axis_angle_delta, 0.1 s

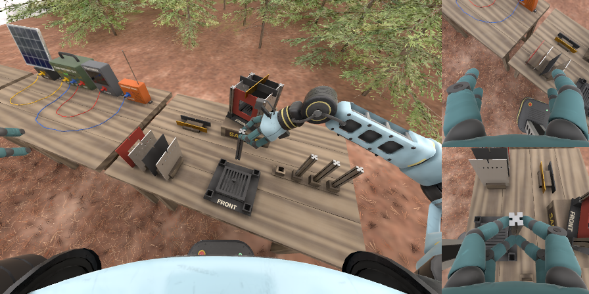R 451 -82 220, 22 62 -76, 94 -34 0, 13, tips 18 -14 130, 19 15 131, -19 5 130, -19 -5 130. L 272 441 382, 58 15 -80, 32 -95 5, 112, tips 19 66 131, 19 -66 131, -19 -66 131, -19 66 131. Base. Camera 126 1 596, 60 0 -80, 1 -100 0

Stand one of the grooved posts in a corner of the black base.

right position: 0.6 5.5 -1.9; rotation: 0.72 -0.62 -0.32 0.6; gripper: 0.0; thumb: 0.0 2.4 -1.3; index: 0.0 -3.8 -2.7; middle: 0.0 -3.4 -2.7; ring: 0.0 3.4 -2.7
left position: 0.0 0.1 0.0; rotation: -0.64 -0.63 -0.43 0.1
base: 0.0 0.0 0.0
